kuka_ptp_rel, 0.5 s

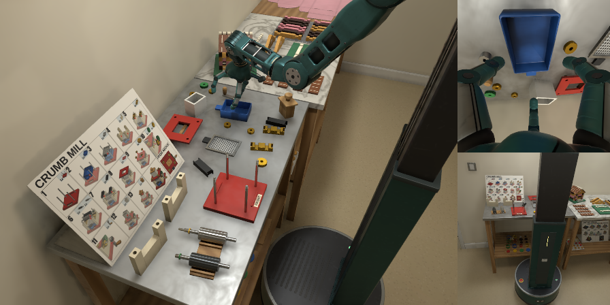R joints 17 26 71 -26 -88 -85, 545 -152 940, 26 18 -95, 29 92 25, 109, tips 0 -63 153, 54 31 153, -54 31 153. Torso joints 837. Base. Camera 32 837 1700, 33 -64 -69, -89 -46 0

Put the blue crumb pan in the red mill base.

PTP_REL {A1 -0.24, A2 0.31, A3 -7.35, A4 -0.75, A5 5.98, A6 3.78}
GRIP(109.1)
